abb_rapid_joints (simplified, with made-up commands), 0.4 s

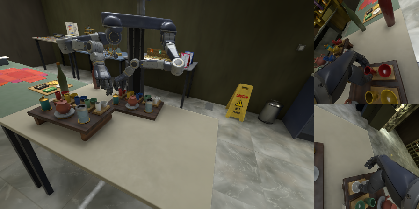R joints 89 76 -93 119 63 -59 23, 427 -301 214, 0 0 -100, 98 19 0, 61, tips 15 9 124, 24 85 125, 6 85 125, -9 40 66, -21 39 60. L joints -10 60 -100 99 51 -49 11, 163 -193 99, 1 0 -100, 27 96 0, 20, tips 16 -28 124, 24 -63 125, 6 -63 125, -10 -42 56, -22 -42 51. Torso joints 644. Base. Camera 1197 -340 560, -79 36 -49, 37 92 9
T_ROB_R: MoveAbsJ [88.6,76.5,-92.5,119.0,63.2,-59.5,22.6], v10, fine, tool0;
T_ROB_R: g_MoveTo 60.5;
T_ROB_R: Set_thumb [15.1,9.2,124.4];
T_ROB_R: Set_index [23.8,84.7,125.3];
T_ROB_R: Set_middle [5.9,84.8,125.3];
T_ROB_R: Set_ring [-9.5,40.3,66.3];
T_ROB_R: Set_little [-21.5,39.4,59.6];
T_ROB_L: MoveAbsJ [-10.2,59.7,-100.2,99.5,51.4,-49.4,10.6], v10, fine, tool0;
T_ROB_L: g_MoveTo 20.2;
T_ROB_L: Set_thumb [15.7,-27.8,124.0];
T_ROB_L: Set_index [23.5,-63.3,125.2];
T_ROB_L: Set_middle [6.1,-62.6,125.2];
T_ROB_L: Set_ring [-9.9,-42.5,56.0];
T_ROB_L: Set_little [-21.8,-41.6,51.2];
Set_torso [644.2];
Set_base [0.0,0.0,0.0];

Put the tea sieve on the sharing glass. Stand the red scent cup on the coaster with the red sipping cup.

T_ROB_R: g_MoveTo 61.0;
T_ROB_R: Set_thumb [15.3,9.3,124.3];
T_ROB_R: Set_index [23.7,85.2,125.3];
T_ROB_R: Set_middle [5.8,85.3,125.3];
T_ROB_R: Set_ring [-9.5,40.3,65.8];
T_ROB_R: Set_little [-21.3,39.5,59.6];
T_ROB_L: MoveAbsJ [-10.0,58.8,-100.9,99.0,50.2,-48.7,10.5], v20, fine, tool0;
T_ROB_L: g_MoveTo 5.3;
T_ROB_L: Set_thumb [16.2,-40.3,120.8];
T_ROB_L: Set_index [22.5,-57.2,123.4];
T_ROB_L: Set_middle [5.8,-56.2,123.0];
T_ROB_L: Set_ring [-10.0,-42.7,55.6];
T_ROB_L: Set_little [-21.4,-41.6,51.3];
Set_base [-0.1,-0.1,0.0];
